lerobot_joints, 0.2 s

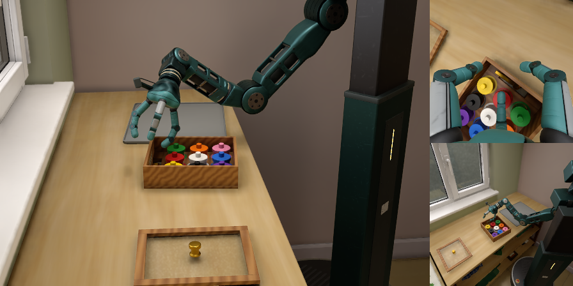R joints -61 39 88 56 -81 114, 243 583 115, -7 55 -83, 68 -58 -44, 77, tips 0 -47 152, 40 23 153, -41 23 153. Torso joints 616. Base. Camera -879 1620 710, 61 -70 -37, -76 -65 0
{"j1.pos": -61.2, "j2.pos": 39.0, "j3.pos": 87.8, "j4.pos": 55.6, "j5.pos": -80.8, "j6.pos": 114.1, "grip.pos": 52, "thumb_x.pos": 0.0, "thumb_y.pos": -46.9, "thumb_z.pos": 152.4, "index_x.pos": 40.5, "index_y.pos": 23.4, "index_z.pos": 152.6, "middle_x.pos": -40.6, "middle_y.pos": 23.4, "middle_z.pos": 152.7, "t1.pos": 615.6, "forward.pos": 0.0, "left.pos": 0.0, "turn_left.pos": 0.0}

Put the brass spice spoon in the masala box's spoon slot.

{"j1.pos": -60.9, "j2.pos": 43.8, "j3.pos": 80.6, "j4.pos": 57.1, "j5.pos": -86.8, "j6.pos": 109.2, "grip.pos": 52, "thumb_x.pos": 0.0, "thumb_y.pos": -46.9, "thumb_z.pos": 152.4, "index_x.pos": 40.6, "index_y.pos": 23.9, "index_z.pos": 152.6, "middle_x.pos": -40.7, "middle_y.pos": 24.0, "middle_z.pos": 152.7, "t1.pos": 615.6, "forward.pos": -0.3, "left.pos": 0.0, "turn_left.pos": 0.0}
